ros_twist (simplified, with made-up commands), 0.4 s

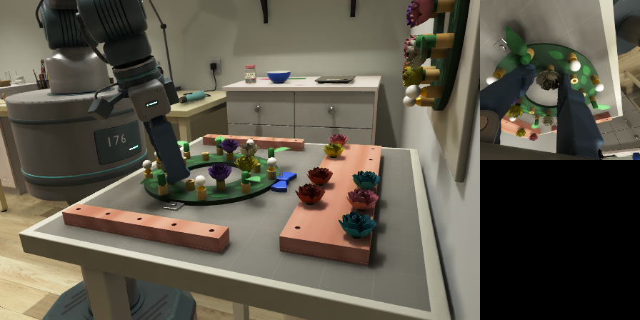R 527 -195 835, 6 25 -97, -81 58 10, 43. Camera 942 -617 1024, -52 80 -31, 84 53 -5

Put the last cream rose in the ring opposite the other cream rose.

twist: {linear: {x: -0.004, y: 0.003, z: 0.017}, angular: {x: 0.00, y: 0.00, z: 0.00}}
gripper: {position: 0.043}
